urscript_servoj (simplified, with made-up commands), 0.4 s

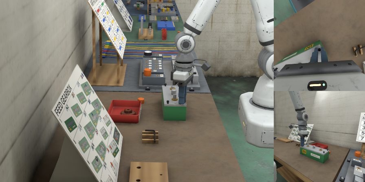R joints -6 14 138 0 28 -157, 396 33 81, 0 0 -100, 29 96 0, 9. Torso joints 525. Base. Camera 408 1660 672, 9 -94 -33, -99 -10 1
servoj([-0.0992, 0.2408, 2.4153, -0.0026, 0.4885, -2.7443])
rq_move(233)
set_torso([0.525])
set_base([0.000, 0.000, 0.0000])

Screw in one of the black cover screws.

servoj([-0.1008, 0.2381, 2.4212, -0.0025, 0.4779, -1.8092])
rq_move(255)
